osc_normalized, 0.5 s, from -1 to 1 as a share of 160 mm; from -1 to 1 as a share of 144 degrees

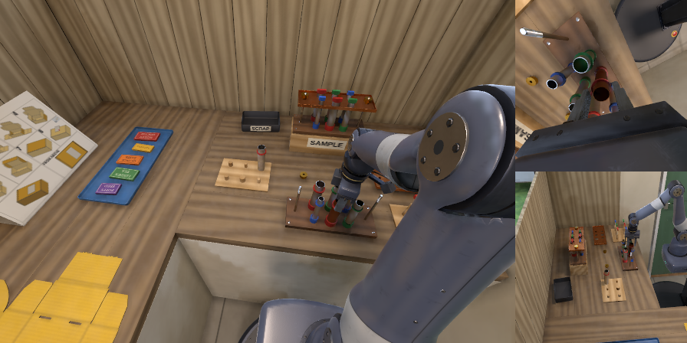R 435 -14 143, 0 0 -100, -97 23 0, 42. Base. Camera 18 167 702, 66 11 -74, 17 -99 0

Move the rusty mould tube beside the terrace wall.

[0.001, -0.002, -0.001, 0.000, 0.000, 0.000, 0.63, 0.000, 0.000, 0.000]
